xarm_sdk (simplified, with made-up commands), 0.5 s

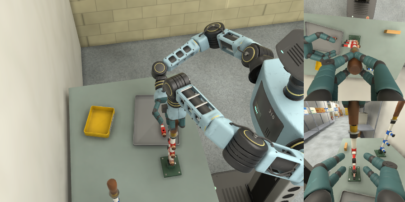R 431 -166 242, 0 94 -34, 100 0 0, 42, tips 19 -29 131, 19 29 131, -19 29 131, -19 -29 131. L 430 -70 356, 0 0 -100, -7 100 0, 0, tips 20 5 128, 19 -8 129, -19 -9 129, -19 10 130. Base. Camera 615 596 1403, -9 -60 -80, -99 17 -1
right.set_servo_cartesian([430.7, -166.0, 241.7, 179.5, -70.0, 90.4])
right.set_gripper_position(319)
right.move_thumb(18.6, -29.1, 131.1)
right.move_index(18.6, 29.0, 131.2)
right.move_middle(-18.6, 29.3, 130.7)
right.move_ring(-18.6, -28.9, 131.0)
left.set_servo_cartesian([429.5, -69.8, 355.7, 179.9, 0.3, -175.8])
left.set_gripper_position(0)
left.move_thumb(20.2, 5.3, 127.7)
left.move_index(18.6, -8.1, 129.2)
left.move_middle(-18.6, -8.7, 129.3)
left.move_ring(-18.6, 9.7, 129.5)
base.move(0.0, 0.0, 0.0)

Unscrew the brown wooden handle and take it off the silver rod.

right.set_servo_cartesian([430.6, -165.7, 241.8, 179.6, -70.0, 90.3])
right.set_gripper_position(320)
right.move_thumb(18.6, -28.5, 131.1)
right.move_index(18.6, 29.3, 131.2)
right.move_middle(-18.6, 29.4, 130.6)
right.move_ring(-18.6, -29.1, 131.1)
left.set_servo_cartesian([429.4, -69.0, 357.6, 180.2, 0.0, -185.7])
left.set_gripper_position(202)
left.move_thumb(18.6, 22.1, 131.1)
left.move_index(18.6, -22.0, 131.1)
left.move_middle(-18.6, -21.4, 131.2)
left.move_ring(-18.6, 20.9, 131.1)
base.move(0.0, 0.1, 0.0)
